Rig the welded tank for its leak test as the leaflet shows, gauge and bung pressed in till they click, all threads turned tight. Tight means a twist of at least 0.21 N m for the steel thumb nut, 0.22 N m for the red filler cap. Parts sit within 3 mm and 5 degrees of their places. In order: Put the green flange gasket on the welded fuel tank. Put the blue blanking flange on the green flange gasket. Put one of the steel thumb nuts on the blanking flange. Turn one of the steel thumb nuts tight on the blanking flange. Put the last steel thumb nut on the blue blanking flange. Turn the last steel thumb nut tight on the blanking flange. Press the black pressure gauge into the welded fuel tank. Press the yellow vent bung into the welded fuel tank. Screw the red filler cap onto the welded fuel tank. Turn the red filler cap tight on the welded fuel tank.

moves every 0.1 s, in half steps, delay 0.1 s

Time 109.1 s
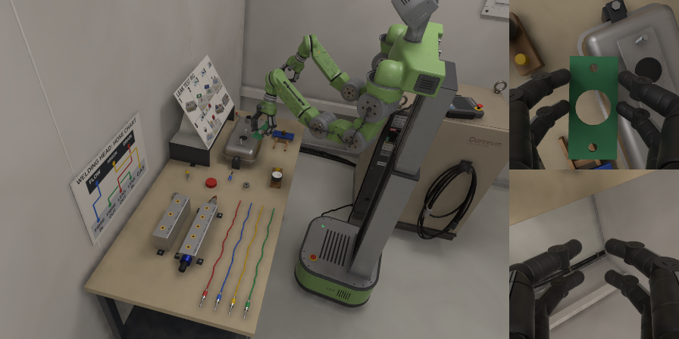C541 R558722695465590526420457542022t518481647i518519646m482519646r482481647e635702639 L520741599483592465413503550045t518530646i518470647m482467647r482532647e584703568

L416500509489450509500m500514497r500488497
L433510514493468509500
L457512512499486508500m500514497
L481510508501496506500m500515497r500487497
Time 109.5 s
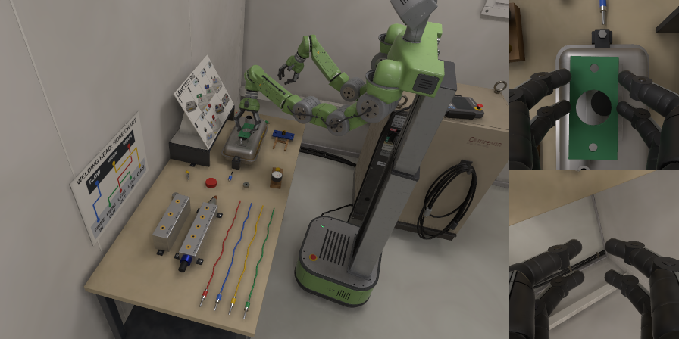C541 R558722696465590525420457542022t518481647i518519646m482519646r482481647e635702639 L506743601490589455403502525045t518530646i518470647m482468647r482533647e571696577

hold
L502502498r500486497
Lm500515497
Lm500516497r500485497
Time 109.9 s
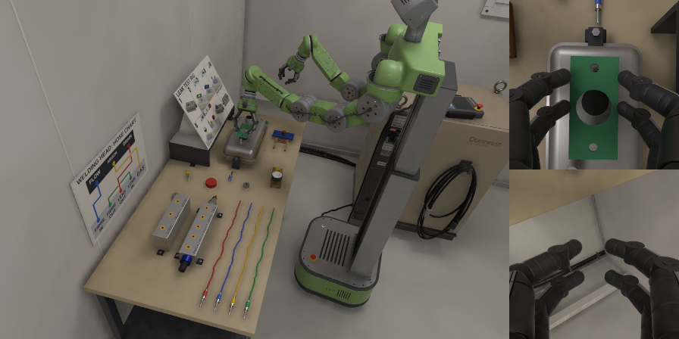C541 R558722695465590525420457542022t518481647i518519646m482519646r482481647e635702639 L505744602489589455403500524045t518530646i518470647m482468647r482533647e569696578

hold
hold
Lm500517497r500484497
hold
L502506498m500517496r500483496
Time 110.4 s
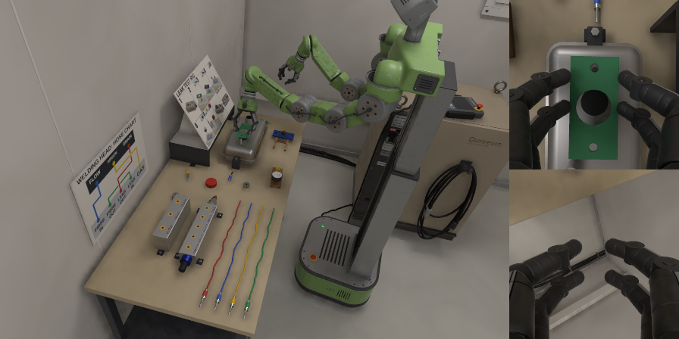C541 R558722695465590525420457542022t518481647i518519646m482519646r482481647e635702639 L505744602489589456403500525045t518530646i518470647m482468647r482533647e569696578

L500516498m500517496
L500518498r500482496
L502512496m500518496
L502508496r500481496
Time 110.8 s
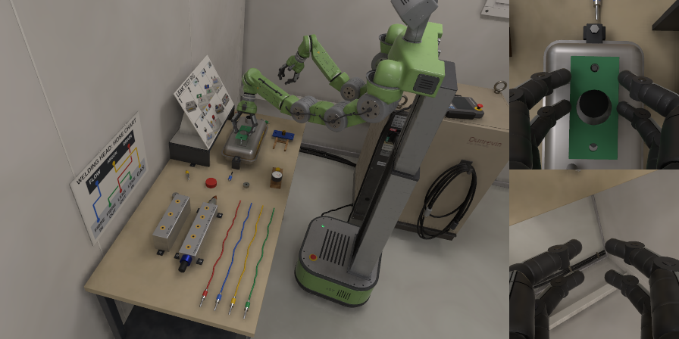C541 R558722695465590525420457542022t518481647i518519646m482519646r482481647e635702639 L504747602489589455403500525045t518530646i518470647m482468647r482533647e569697578

L502510496m500518495
L502512498
L504518498r500480496
L504518498m500519495
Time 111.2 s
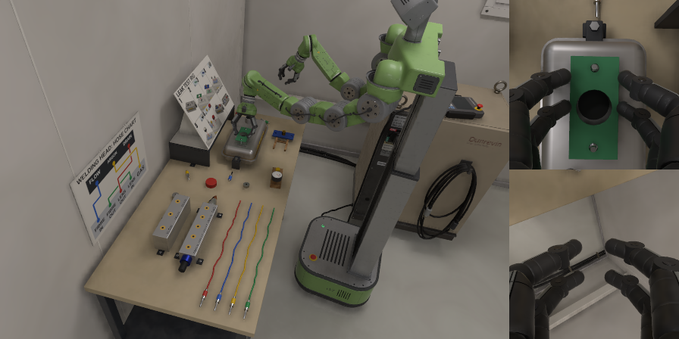C541 R558722695465590525420457542022t518481647i518519646m482519646r482481647e635702639 L504750602489589456403500525045t518530646i518470647m482468647r482533647e569698578

L504516498r500479495
L502512496
L502508496
L502504496r500478495
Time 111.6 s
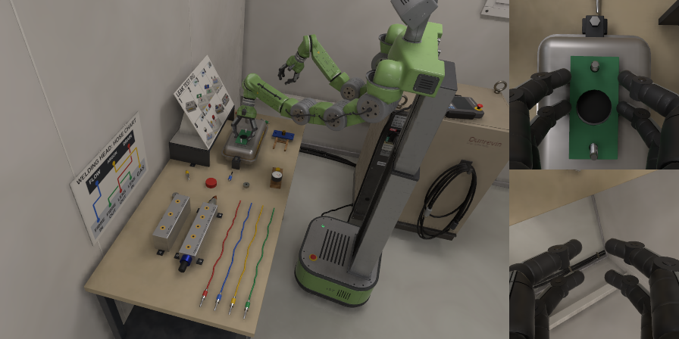C541 R558722695465590525420457542022t518481647i518519646m482519646r482481647e635702639 L504753602489589455403500525045t518530646i518470647m482468647r482533647e569699578

hold
Lm500520494r500478494
hold
Lr500477494
Lm500521494
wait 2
Lr500476493
Lm500522494
hold
Lr500476493
Lt500505500i500495500m500517495r500481494
Lt500510500i500490500m500512496r500486496
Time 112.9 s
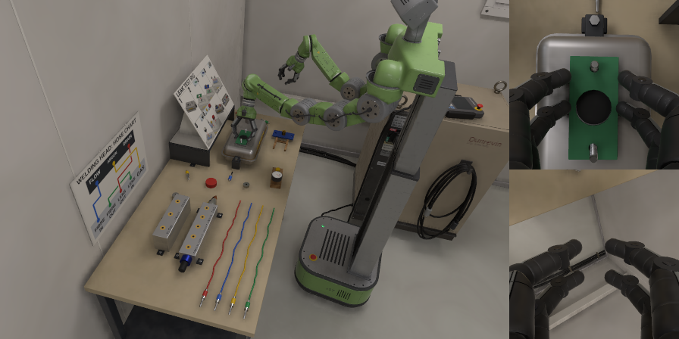C541 R558722695465590525420457542022t518481647i518519646m482519646r482481647e635702639 L504754602489589456403500525045t518530646i518470647m482468647r482532647e569699578

Li500491500m500511497r500488496
Lt500505500m500510497r500489497
Lm500509498r500490497
Lm500507498r500492498
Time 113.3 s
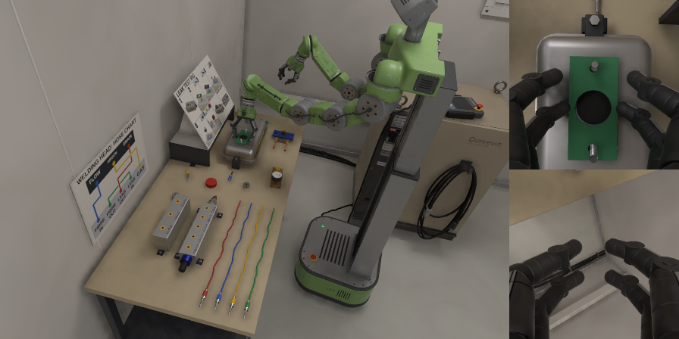C541 R558722695465590525420457542022t518481647i518519646m482519646r482481647e635702639 L504754602489589456403500525064t518540646i518461647m482467646r482532646e569699578

Lm500506499r500493498
Lm500505499r500495499
L502498496m500504499r500496499
Lm500503500r500497500
Lm500502500r500499500
Lm500501500r500500501
Lm500500501r500501501
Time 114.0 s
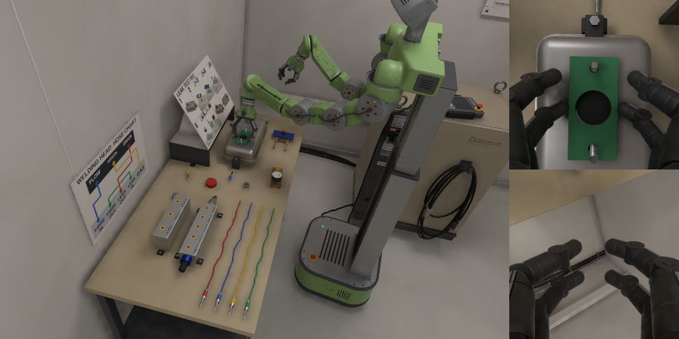C541 R558722695465590525420457542022t518481647i518519646m482519646r482481647e635702639 L504754602489589456403500525064t518540646i518460647m482466646r482533646e569699578

Lm500498501r500502501
Lm500497501r500502500
Lm500497500r500503500
R502498498 Lm500496500r500504500
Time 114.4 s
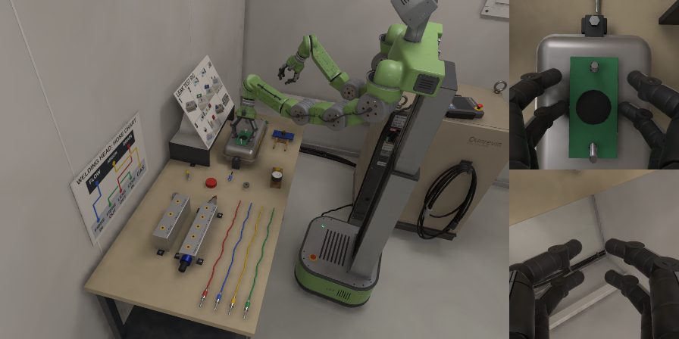C541 R558722695465590525420457542022t518481647i518519646m482519646r482481647e635702639 L504754602489589456403500525064t518540646i518460647m482464647r482536646e569699578

R515500511500502500500 L504490496t500501500i500499500m500495500r500505500
R531502529500506500500e503512512 L504478498m500495500
R551506552502514498500e504524520 L506462505502502500500m500497500
R564508569504520498500e504526522 L514450519502506500500m500499500
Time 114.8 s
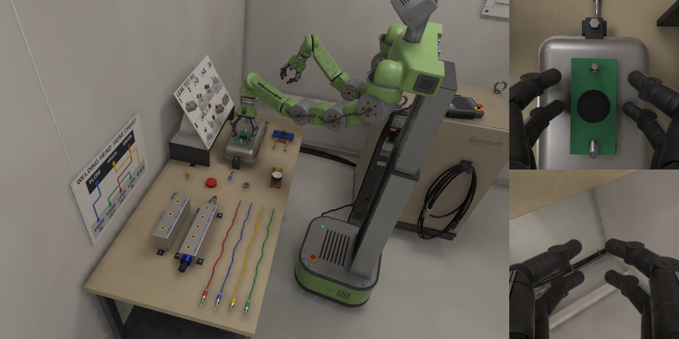C541 R562722700466590526421457544022t518481647i518519646m482519646r482481647e636703640 L504751602488589456403500525065t518541646i518460647m482459647r482540646e569699578

R571514576502524498500e512516521 L532448547506524495500e503484510
R571518574502524498500 L557460573509546491500
R559526559502516498500 L574482586511566489500
R542528541504508500500 L584500585513580491500
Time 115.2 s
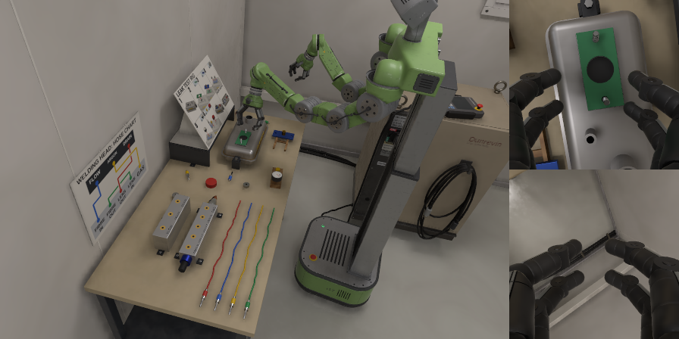C541 R576726715472590532428458556022t518481647i518519646m482519646r482481647e638707644 L512742614483592464411502546065t518541646i518460647m482459647r482541646e574698580

R522520518502504500500 L589518579511590493500
L590530570508596499500
L592540564505596506500
L595548558503592510500
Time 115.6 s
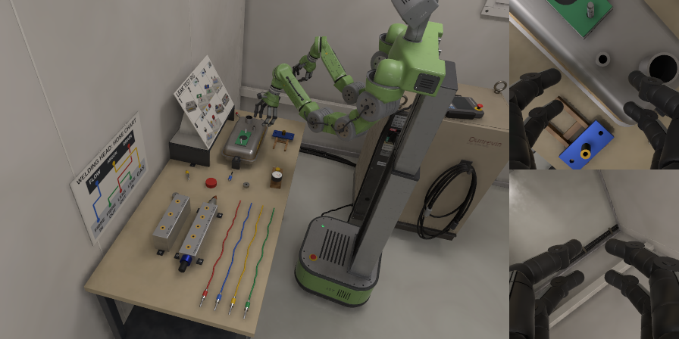C541 R580729719472590534430457557022t518481647i518519646m482519646r482481647e640709645 L533748633467594489467499594066t518541646i518460647m482459647r482541646e593713577

L599556550499584512500
R502498500 L596562544497574516500
L581558531499552514500
L558546519501528508500
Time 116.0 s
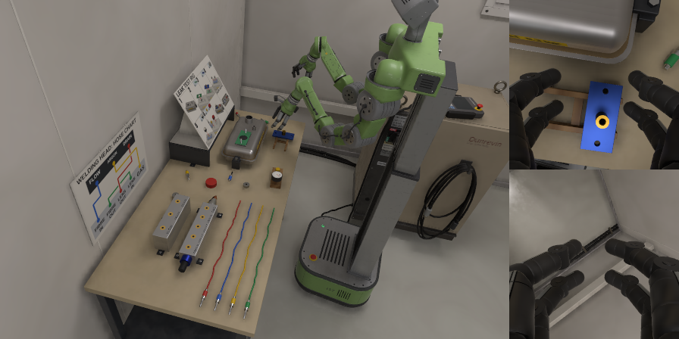C541 R580729719473590534430457557022t518481647i518519646m482519646r482481647e640709645 L550759642457590507515500599066t518541646i518460647m482459647r482541646e604722571

L533530507500512502500
L514518501
hold
L502502498
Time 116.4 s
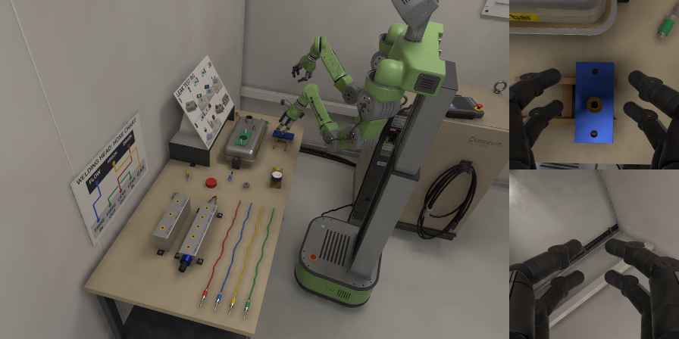C541 R580730719473590534430457557022t518481647i518519646m482519646r482481647e640709645 L556764644456589510524500597066t518541646i518459647m482459647r482541646e609726567

hold
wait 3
R500498496 L500498498
hold
L500498498
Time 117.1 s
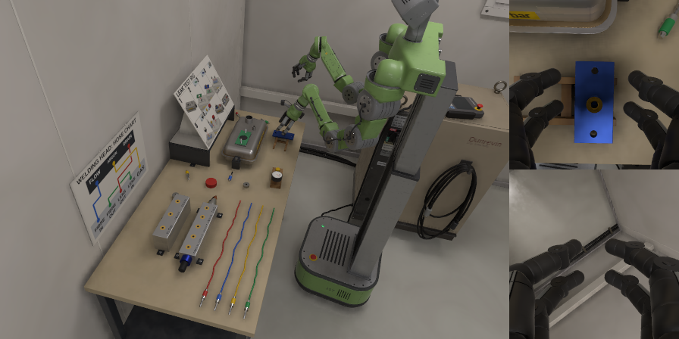C541 R580729719473590534430457557022t518481647i518519646m482519646r482481647e640709645 L556765644456589510524500597066t518541646i518459647m482459647r482541646e609727567

L500498498
hold
hold
L502514498
L502528498
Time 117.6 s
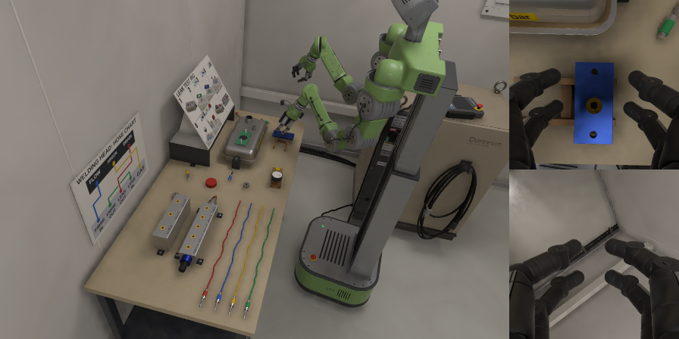C541 R580729719473590534430457557022t518481647i518519646m482519646r482481647e640709645 L556765644456589510523500597066t518541646i518459647m482459647r482541646e609726567

L502536498
L500532498
L500528498
L500518498
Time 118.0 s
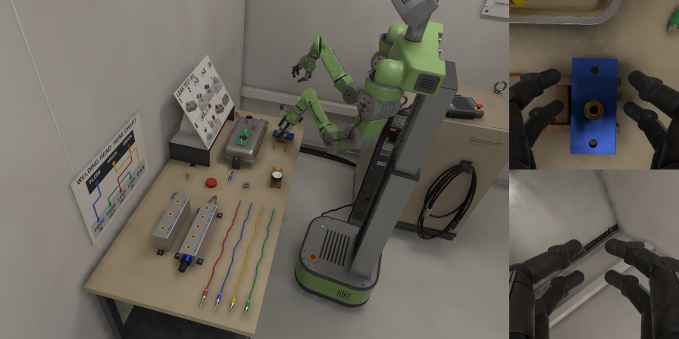C541 R580729719473590534430457557022t518481647i518519646m482519646r482481647e640709645 L556772644456589510523501597066t518541646i518459647m482459647r482541646e610728566

L502510498
L502506498
hold
hold
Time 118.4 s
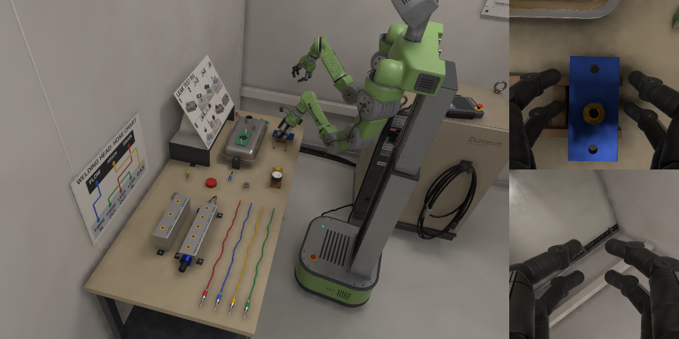C541 R580729719473590534430457557022t518481647i518519646m482519646r482481647e640709645 L556775644456589510524500597066t518541646i518459647m482459647r482541646e610728566

hold
Lt500494500i500506500m500506500r500494500
Lt500489500i500511500m500511500r500489500
Lt500488500i500512500m500512500r500488500
Lt500496499i500506499m500506499r500494499
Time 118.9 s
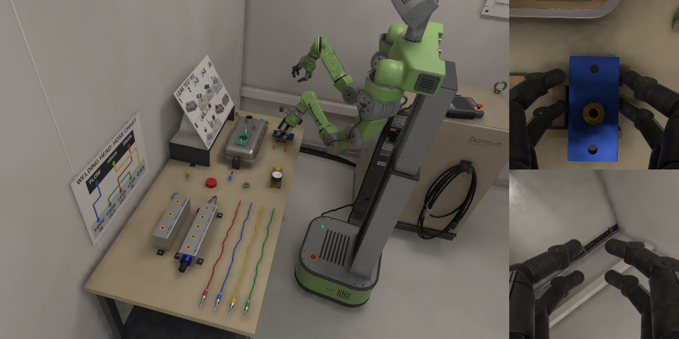C541 R580729719473590534430457557022t518481647i518519646m482519646r482481647e640709645 L556774644456589510524500597051t518533646i518466647m482466647r482534647e610728566

Lt500489497i500518495m500519495r500481495
Lt500480493i500530488m500534488r500467488
Lt500477492i500533486m500540484r500461484
Lt500489496i500516494m500534488r500466488
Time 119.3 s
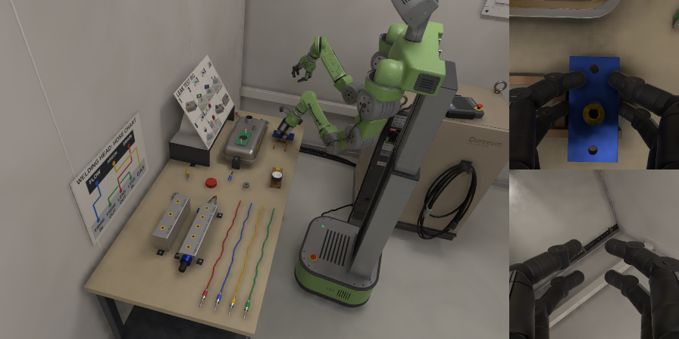C541 R580730719473590534430457557022t518481647i518519646m482519646r482481647e640709645 L556775644456589510523500597010t518516642i518490639m482468646r482532646e610728566

L500488496t500516507i500476510m500504501r500495501
L499474492t500518507m500505501
L494454482502496500500m500506501r500493501
L485436469502486496500m500508499
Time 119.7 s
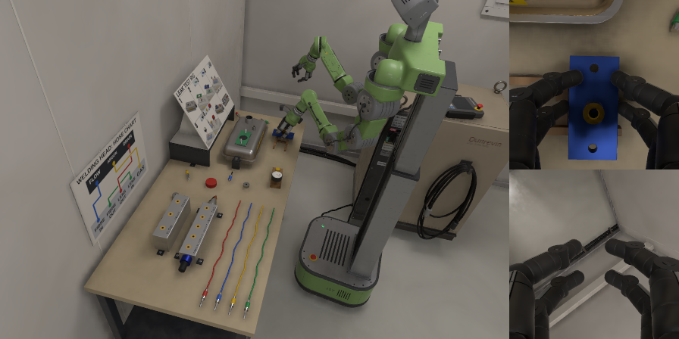C541 R580730719473590534430457557022t518481647i518519646m482519646r482481647e640709645 L555770643456589510523500597036t518527647i518475647m482467648r482533648e610728565

L472418452501468492500t500501500i500497500m500509498r500491499
L456410436503446486500m500510498r500490498
L446414428503430484500m500511498r500489498
R500498498 L439422427501420484500m500512497r500488497
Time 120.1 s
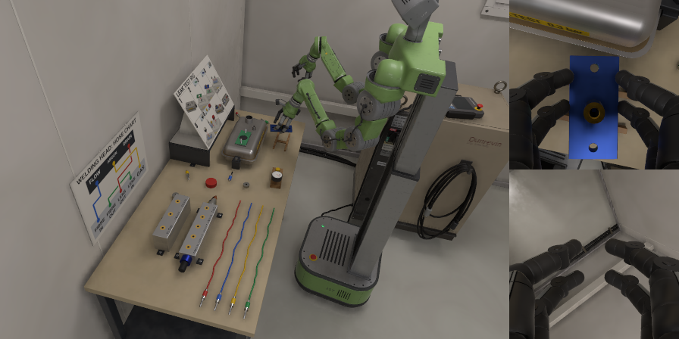C541 R580729719472590534430457557022t518481647i518519646m482519646r482481647e640709645 L547753631462593499489497599040t518528647i518472647m482467648r482533648e604722567

L434436429497416488500m500513497r500487497
L428446432495416492500r500486497
L422458435492414497500m500514496r500486496
L414466433488416503500m500515496r500485496
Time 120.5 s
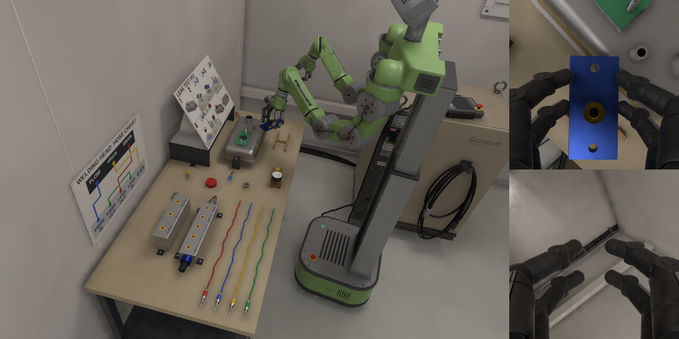C541 R580730719473590534430457557022t518481647i518519646m482519646r482481647e640709645 L534743618474595481441500581040t518528647i518472647m482467648r482533648e595713571

L402480434487420507500m500516496r500484496
L392494437487424509500r500483496
L399508447489438509500m500517496r500482495
L420518461491462509500m500518496
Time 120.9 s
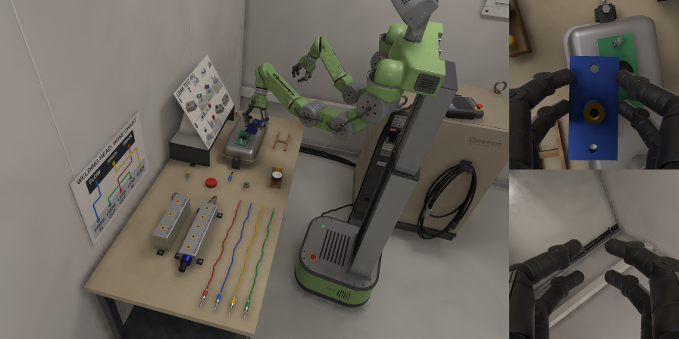C541 R580729719473590534430457557022t518481647i518519646m482519646r482481647e640709645 L511741604489590459405502531040t518528647i518472647m482468647r482532647e573698577

L452520476497482506500m500519495r500481495
L479512490m500520495r500480495
L496504496r500480494
Lm500521494r500479494
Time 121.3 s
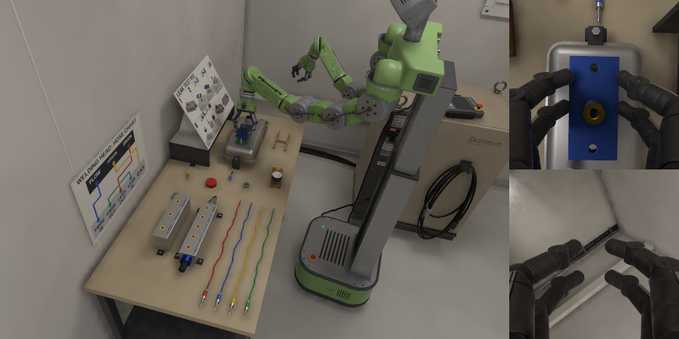C541 R580729719473590534430457557022t518481647i518519646m482519646r482481647e640709645 L504744602490589456403501523040t518528647i518472647m482468647r482532647e568697578

L502500498500502502500m500522494r500478494
Lm500523494r500478494
Lm500524494r500477494
Lm500524493r500476493
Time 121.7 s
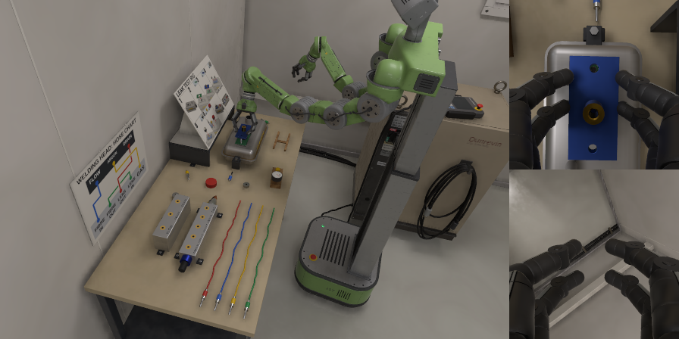C541 R580729719473590534430457557022t518481647i518519646m482519646r482481647e640709645 L504745602489589456403500524040t518528647i518472647m482468647r482532647e569697578

L504496496m500525493
Lm500526493r500475493
L503500494504500498500m500527492r500474492
L501506494506500497500
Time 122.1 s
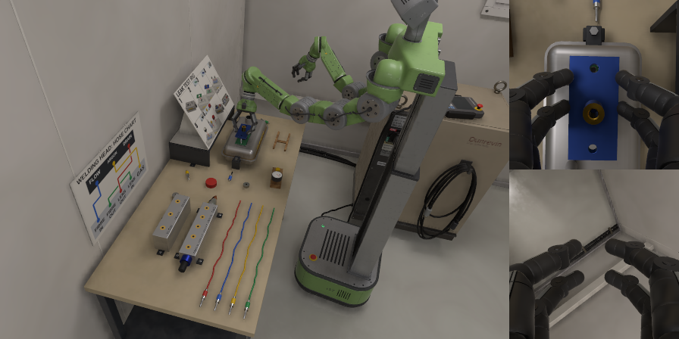C541 R580729719473590534430457557022t518481647i518519646m482519646r482481647e640709645 L504745602489589456403500524040t518528647i518472647m482468647r482532647e569697578

L499508494m500528492r500473492
L502508496m500529491r500472492
L502506498r500472491
L504510498m500530491r500471491
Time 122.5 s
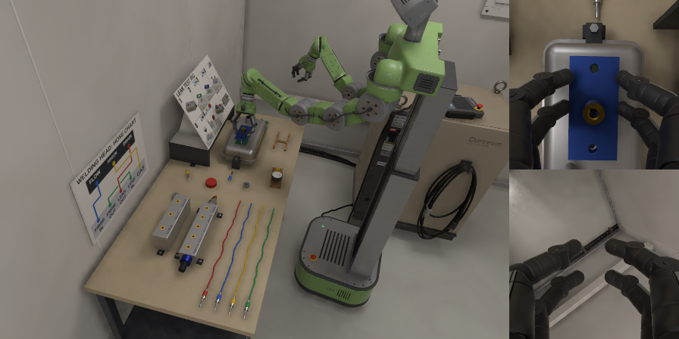C541 R580729719473590534430457557022t518481647i518519646m482519646r482481647e640709645 L504747601490590458403500524040t518528647i518472647m482468647r482532647e568699577

L504518498m500531490r500471491
L502524498r500470491
L502520498m500532489r500469490
L502516496m500533489
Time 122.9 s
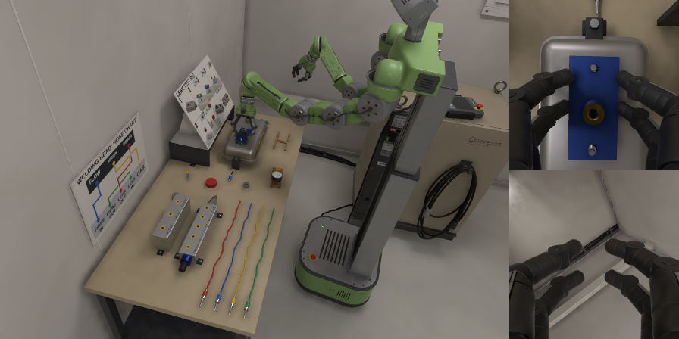C541 R580730719473590534430457557022t518481647i518519646m482519646r482481647e640709645 L504752602490590458403501524040t518528647i518472647m482468647r482532647e569700577

L504508496r500468490
Lm500534488
Lm500535488r500467489
Lr500466489
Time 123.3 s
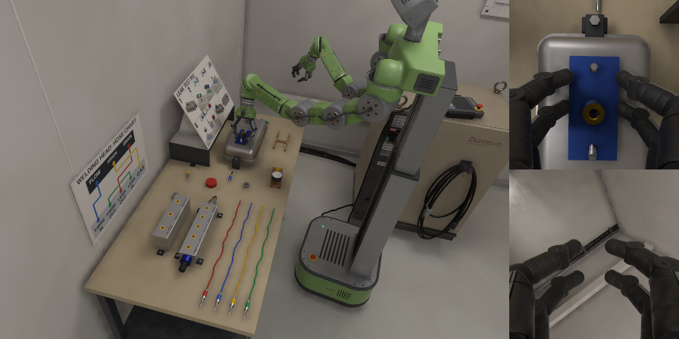C541 R580729719473590534430457557022t518481647i518519646m482519646r482481647e640709645 L504753601490590458403500524040t518528647i518472647m482468647r482532647e569700577

Lm500536487
Lr500465488
Lm500537486
L504496496r500464487
Lm500538486
Lm500538485r500463487
Lm500539485r500462486
Lt500502500i500499500m500538485r500463487
Lt500507500i500493500m500533487r500468489
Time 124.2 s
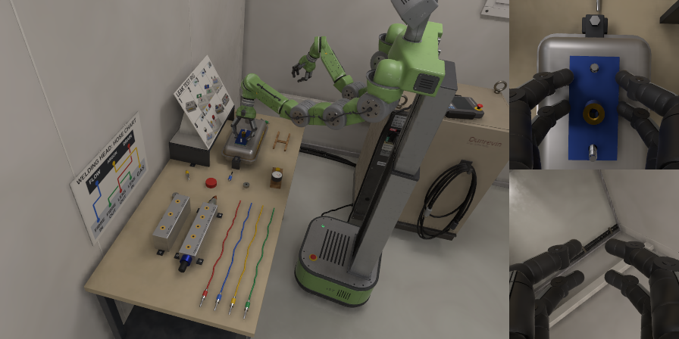C541 R580729719473590534430457557022t518481647i518519646m482519646r482481647e640709645 L504753601490590458403500524040t518528647i518472647m482468647r482532647e569701577

Lt500512500i500488500m500528489r500473491
Lm500526490r500475491
Lm500525491r500476492
Lm500523492r500477492
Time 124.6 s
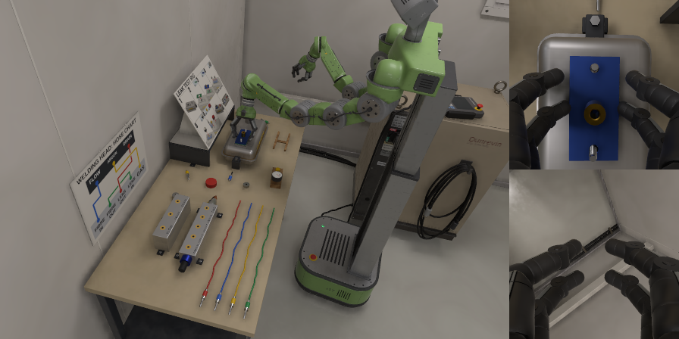C541 R580729719473590534430457557022t518481647i518519646m482519646r482481647e640709645 L504753601490590458403500524063t518540647i518461647m482469646r482533646e569701577

Lm500521493r500478493
Lm500520493r500480493
Lm500518494r500481494
Lm500517495r500482495
Lm500516496r500483496
Lm500514497r500485496
Lm500513497r500486497
Lm500511498r500488497
Lm500510498r500489498
Lm500509499r500490498
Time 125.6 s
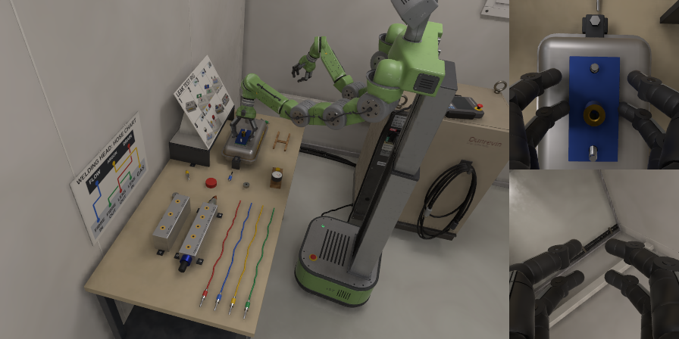C541 R580729719473590534430457557022t518481647i518519646m482519646r482481647e640709645 L504753601490590458403500524064t518540647i518460647m482468645r482533645e569701577

Lm500507499r500492499
Lm500506499r500493499
Lm500505499r500494499
Lm500504500r500496500
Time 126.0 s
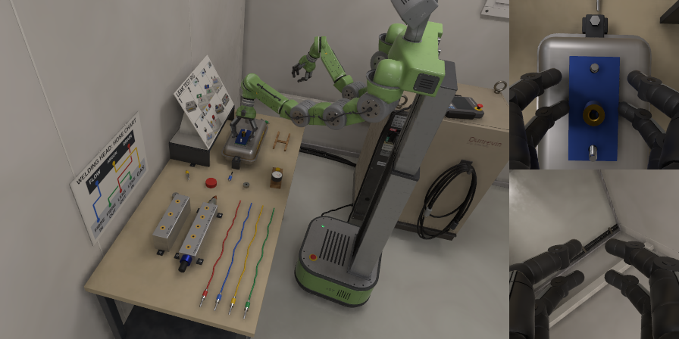C541 R580729719473590534430457557022t518481647i518519646m482519646r482481647e640709645 L504753601490590458403500524064t518540647i518460647m482467646r482533646e569701577

Lm500503500r500497500
Lm500501500r500498500
Lm500501500r500499500
Lm500499500r500501500
Lm500498500
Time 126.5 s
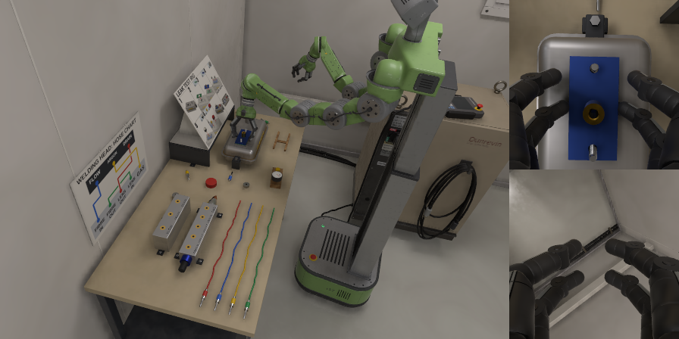C541 R580729719473590534430457557022t518481647i518519646m482519646r482481647e640709645 L504753601490590458403500524064t518540647i518460647m482465646r482534646e569701577

Lm500497500r500502500
Lm500496500r500504500
Lm500496500r500505500
hold
hold
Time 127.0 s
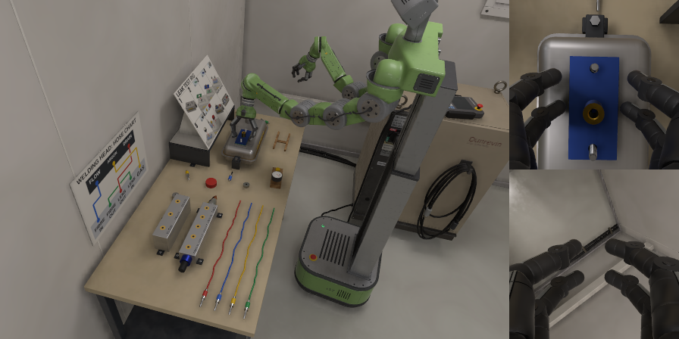C541 R580729719473590534430457557022t518481647i518519646m482519646r482481647e640709645 L504753601490590458403500524064t518540647i518460647m482461646r482539646e569701577

R495484494506488497500 L502490496
R487466489513468493500 L502480496
R479450484525444488500 L501466486
R474444480537424483500 L499454468502498502500
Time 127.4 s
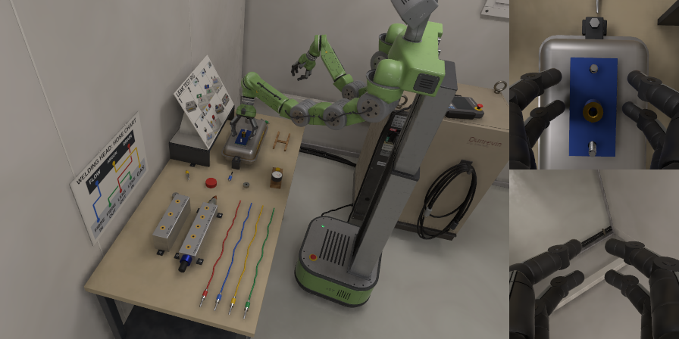C541 R578725719471589535421457543022t518481647i518519646m482519646r482481647e640708645 L504750601490590458403500524064t518540647i518460647m482461646r482539646e569700577

R474440480544414480500 L495442440507494509500
R474440480546412478500 L493432414512490519500
R474440480550414476500e492500499 L493428398516484527500
R470436479554416473500e486502503 L493428394519480532500
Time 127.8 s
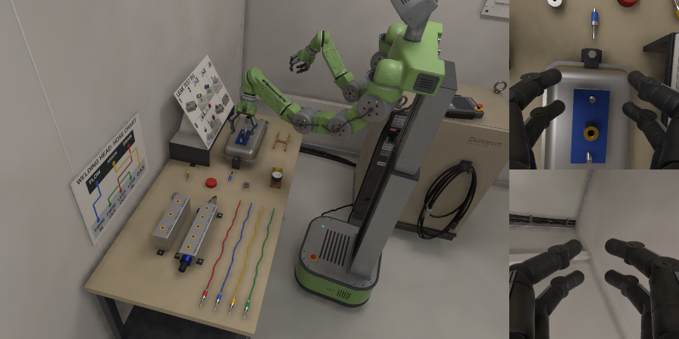C541 R572713715460582541408468476022t518481647i518519646m482519646r482481647e640705643 L502738589483592464402489519064t518540647i518460647m482461646r482539646e571704569

R468444481544432478500 L491432394523478536500
R468460483529458485500 L491434396527476536500
R479476488513480493500 L489436397529476538500
R489490493506492497500 L489436395531476537500
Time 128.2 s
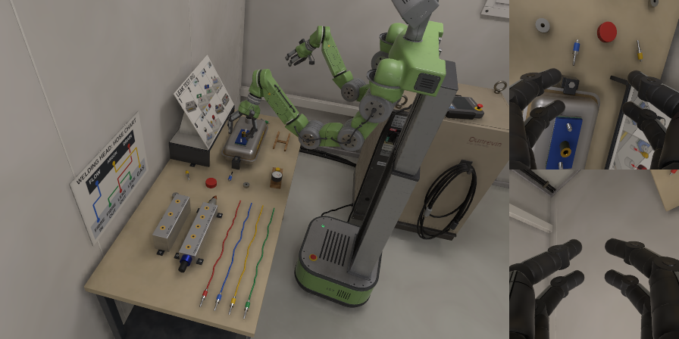C541 R565703712454577545424492435022t518481647i518519646m482519646r482481647e637704643 L500724568464591478407463499064t518540647i518460647m482461646r482539646e577712555

R500498496 L491438392533476535500
L490436390533478533500
L490438388531482529500
L488440389528484526500
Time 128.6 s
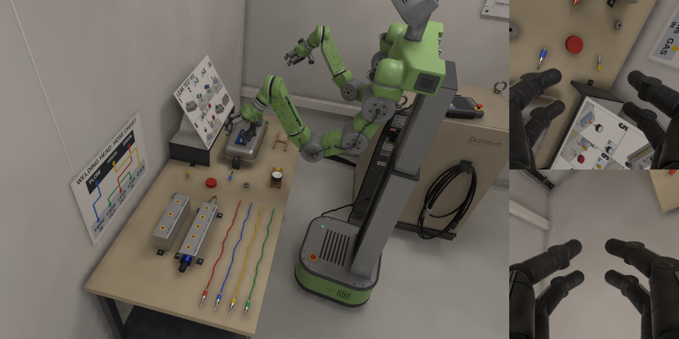C541 R564703711453576545426493434022t518481647i518519646m482519646r482481647e637704643 L496711546445583492421444474064t518540647i518460647m482461646r482539646e578719542

L490454403522488518500
L491472422513492511500
L496488452
L500494480
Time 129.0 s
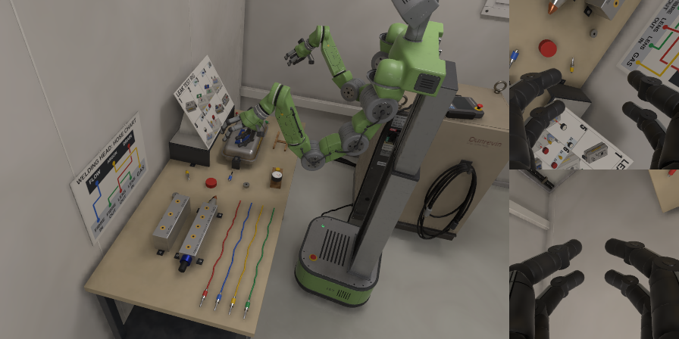C541 R564703711453576545425493434022t518481647i518519646m482519646r482481647e637704643 L493703528436577499430441460064t518540647i518460647m482461646r482539646e575720530

L504498498500500502500
hold
hold
hold
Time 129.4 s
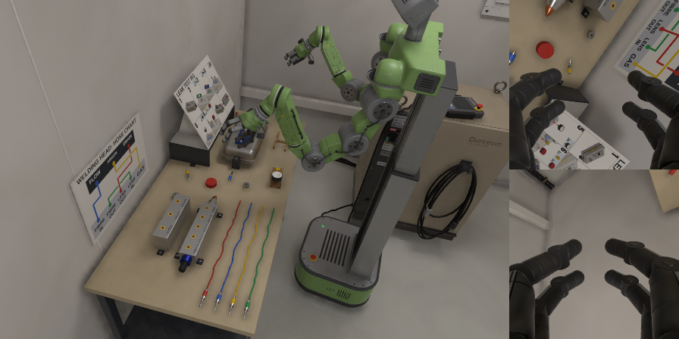C541 R564703711453576545425493434022t518481647i518519646m482519646r482481647e637704643 L493703527435576499430440460064t518540647i518460647m482461646r482539646e575720528

hold
R502498500
L502500502
R504500502 Le526478502
Le526478502
L502498500
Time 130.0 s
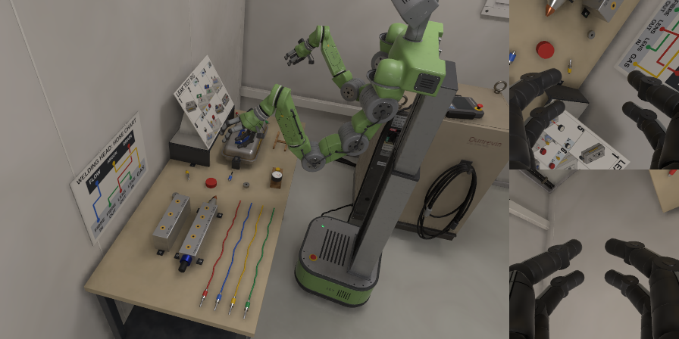C541 R564703712454576545425493434022t518481647i518519646m482519646r482481647e637704643 L493703527435576499430440460064t518540647i518460647m482461646r482539646e575720529

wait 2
B501504501
B502510501
B503517502
R497496492 B503523503
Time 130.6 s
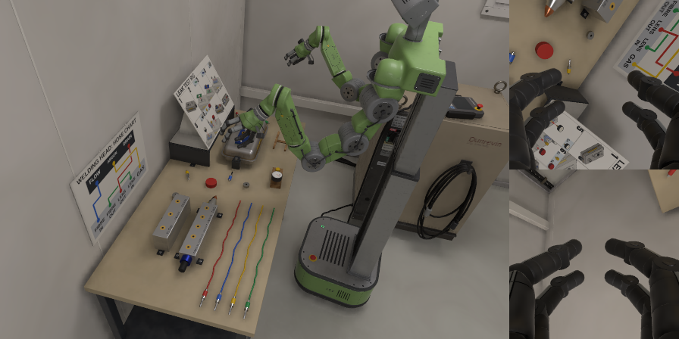C541 R564703711453576544426493434022t518481647i518519646m482519646r482481647e636704641 L493703526435576498430440460064t518540647i518460647m482461646r482539646e574720527

B504530504
B505537505
B506542506
B507547506
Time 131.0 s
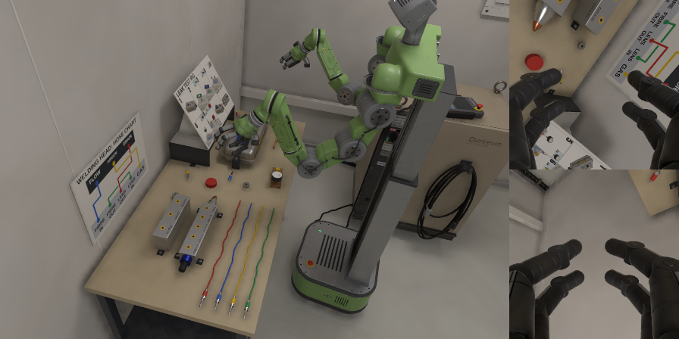C541 R554703697453576544426493433022t518481647i518519646m482519646r482481647e626704626 L486703511435576498431440459064t518540647i518460647m482461646r482539646e567720511

B507552506
B508557507
B508560508
B509563509
